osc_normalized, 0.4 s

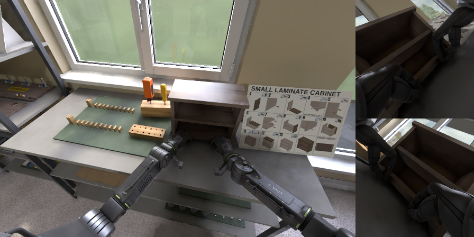R 612 -60 763, 58 28 -77, 69 33 64, 1, tips 13 31 105, 18 46 106, 3 45 105, -13 45 99, -23 47 91. L 612 63 762, 58 -28 -76, -69 33 -65, 0, tips 12 -36 103, 19 -43 105, 4 -41 105, -10 -37 100, -23 -74 92. Base. Head 12 42. Camera 133 17 1341, 73 15 -67, 21 -98 0

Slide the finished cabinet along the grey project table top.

[0.314, 0.001, 0.001, 0.001, -0.003, -0.030, 0.96, 0.000, 0.000, 0.000, 0.000, 0.000, 0.000, 0.000, 0.000, 0.000, 0.033, -0.026, 0.011, 0.000, 0.000, 0.000, 0.318, -0.001, 0.000, 0.000, -0.001, 0.032, 0.99, 0.000, 0.000, 0.000, 0.000, 0.000, 0.000, 0.000, 0.000, 0.000, 0.000, 0.000, 0.000, 0.000, 0.000, 0.000, 0.000, 0.000, 0.000, 0.000, 0.000]
